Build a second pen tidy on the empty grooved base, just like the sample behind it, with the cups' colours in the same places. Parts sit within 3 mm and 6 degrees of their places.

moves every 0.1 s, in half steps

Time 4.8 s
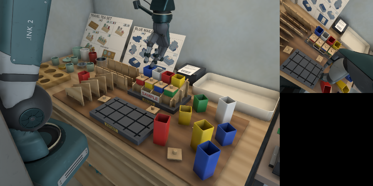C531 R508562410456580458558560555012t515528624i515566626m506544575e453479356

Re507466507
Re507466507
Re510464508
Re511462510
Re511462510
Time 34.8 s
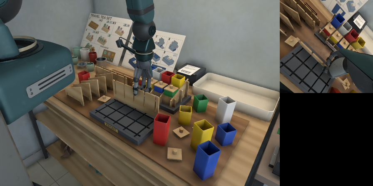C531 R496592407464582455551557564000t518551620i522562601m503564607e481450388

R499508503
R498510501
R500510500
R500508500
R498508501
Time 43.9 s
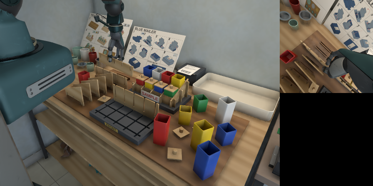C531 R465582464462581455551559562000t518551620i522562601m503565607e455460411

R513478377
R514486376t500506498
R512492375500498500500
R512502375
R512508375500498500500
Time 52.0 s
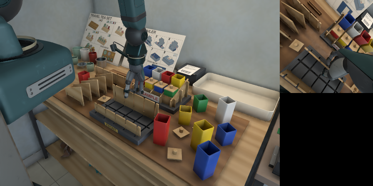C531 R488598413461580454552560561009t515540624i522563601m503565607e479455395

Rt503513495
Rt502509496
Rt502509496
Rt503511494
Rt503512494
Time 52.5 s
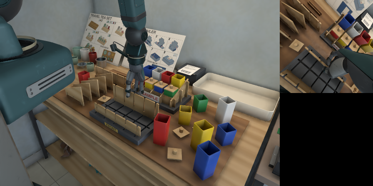C531 R488598413461580454552560561000t518552619i522563601m503566607e479455395

Rt503511494m500499500
hold
hold
R500496500
R500492500
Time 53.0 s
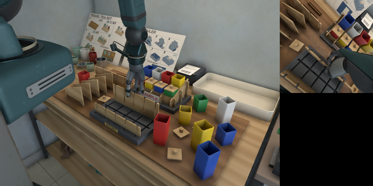C531 R488598413461580454551560561000t518553619i523564601m503567606e479455395

R500486500
R499480498
R500472500
R500470500
R500478500t500502499
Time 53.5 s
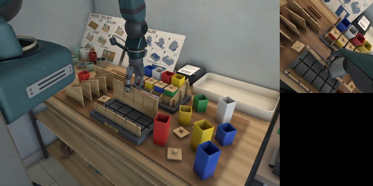C531 R488592413461580454552560561000t518553619i523564601m503567607e477451393

Rt500503499
Rt499504499
Rt499505498
Rt499506497
Rt500507497
hold
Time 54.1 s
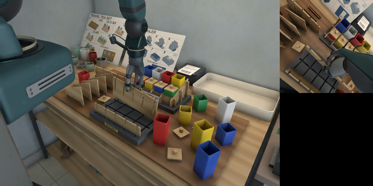C531 R488591413461580454552560561000t518552620i523564601m503566607e476450392

hold
R500474500
R499444503500498500500
R498418511500486500500
R498408523500472500500
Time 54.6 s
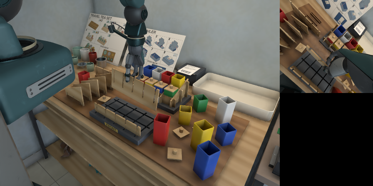C531 R488579414464580452548560564000t518553620i523564602m503567607e472443388

R496420541500452500500
R495440554500438500500
R493460559500430500500
R493472559500428500500
R492480560500428500500
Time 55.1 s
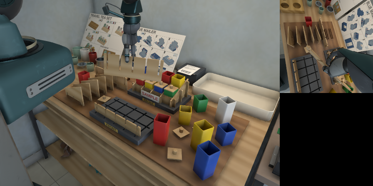C531 R488566428497580441504560580000t518553620i523564602m503567607e464438387

R492486560500430500500
R492490560500430500500
R492492560500428500500
R492496560500428500500
R492498560500430500500
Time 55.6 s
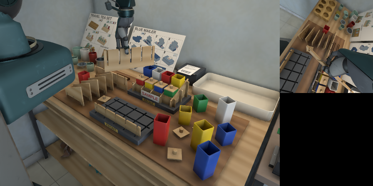C531 R487564443531580449459560569000t518553620i523564602m503567607e460442395

R491502559500430500500
R491504559502428499500
R492506560502428499500
R492506560502428499500
R492510560502430499500
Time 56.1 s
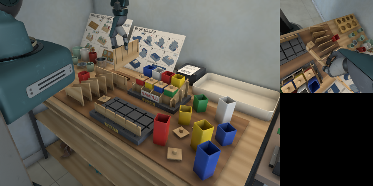C531 R486565462558580482424560525000t518553620i523564602m503567607e456449402

R491512559502430499500
R490516557502428499500
R489518560502428499500
R489524560500428500500
R489528560500428500500
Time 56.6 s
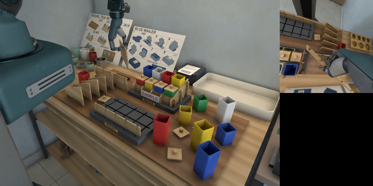C531 R483570477558579517423561479000t518553620i523564602m503567607e454458410

R490536557502428499500
R491544556502430499500
R491560552502436499500
R491574544502446499500
R495574525502468499500
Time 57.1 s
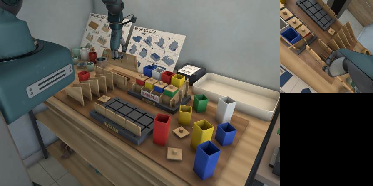C531 R480586493538579548450561439000t518553620i523564602m503567607e454473417

R498558508502488499500
R500532500
hold
R500500500
R500500500500500500500
hold
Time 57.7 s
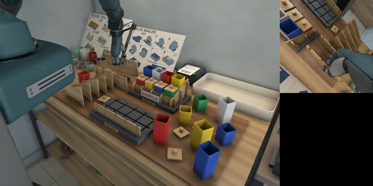C531 R480592494537579549452562438000t518553620i523564602m503567607e454480419

hold
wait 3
R500504500498500501500
R500510500
R500514500498500501500
R499514498
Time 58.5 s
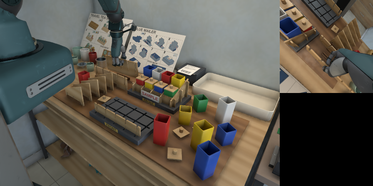C531 R480594494537579549452561437000t518553620i523564602m503567607e454482420

R499512498
R500512500
R502514499
R502516499
hold
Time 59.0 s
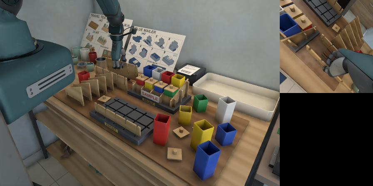C531 R480597494537580548452561437000t518553620i523564602m503567607e454484421

hold
hold
R500500500
hold
R503504501
R507508500
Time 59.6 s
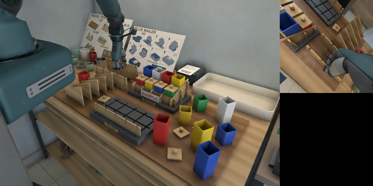C531 R480598494537579548452561437000t518553620i523564602m503567607e455485421

R510510501
R507510500
Rt501506497
hold
Rt502506497
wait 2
R501500502500500500500t501506497
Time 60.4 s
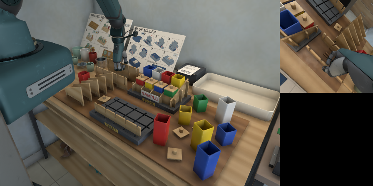C531 R481600494537579548452561437000t518553620i523564602m503566607e455487421

hold
R500500500
hold
hold
hold
Rt497488504i500499500m500499500
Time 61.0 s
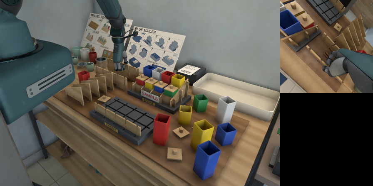C531 R481600494537580548452561437000t518553620i523564602m503566607e455487421

Rt497486505i500499500m500499500
Rt497486505i500501500m500501500
Rt498493502i500501500m500501500
Rt500498500
Rt500500499
hold
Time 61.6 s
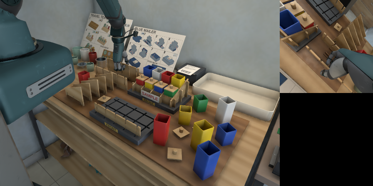C531 R481600494537580548452561437012t515538624i523565602m503567607e455487421

hold
hold
R499494498
R498484497500502500500
R495470496500514500500
R492462495500530500500
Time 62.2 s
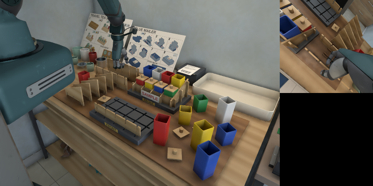C531 R481596493540579546447561441012t515538624i523565602m503567607e455484420

R490468495500548500500
R487478494500560500500
R486486493498566501500
R486490493498568501500
R486492493500568500500
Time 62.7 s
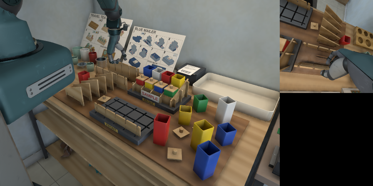C531 R478591490558580517423560478012t515538624i523565602m503567607e453481420

R486492493500568500500
R484492494500568500500
R486494493500568500500
R486494493500568500500
R485496491500568500500
